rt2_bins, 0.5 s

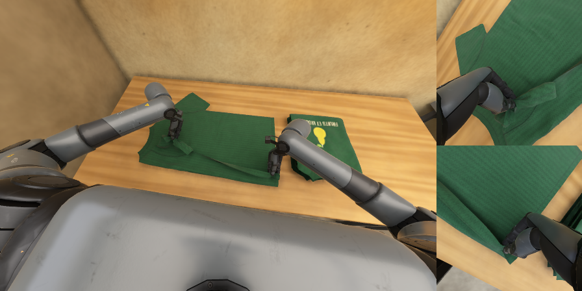R 348 -191 50, -75 1 -66, 66 0 -75, 0, tips 14 38 124, 24 51 125, 6 52 126, -13 48 121. L 439 269 85, -57 12 -81, -80 16 58, 0, tips 14 -38 124, 24 -51 125, 6 -52 125, -13 -48 121. Base. Head 9 62. Camera 114 10 671, 46 7 -88, 16 -99 0

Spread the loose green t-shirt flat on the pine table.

0 134 128 124 127 147 128 255 128 128 128 128 128 128 128 128 128 128 128 128 139 126 111 136 170 122 255 128 128 128 128 128 128 128 128 128 128 128 128 128 128 128 128 128
